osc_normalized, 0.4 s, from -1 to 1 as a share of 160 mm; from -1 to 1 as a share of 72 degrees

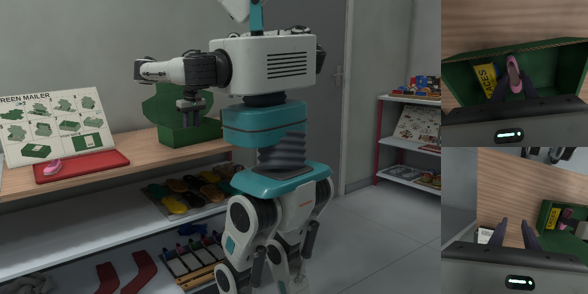R 517 -237 1032, 5 0 -100, 2 100 0, 40. L 533 16 878, 14 1 -99, 0 100 1, 34. Base. Camera -816 770 1253, 80 -54 -28, -57 -82 -6

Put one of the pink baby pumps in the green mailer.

[0.000, 0.000, 0.000, 0.000, 0.000, 0.000, 0.38, 0.000, -0.002, -0.057, 0.000, 0.000, 0.000, 0.20, 0.000, 0.000, 0.000]
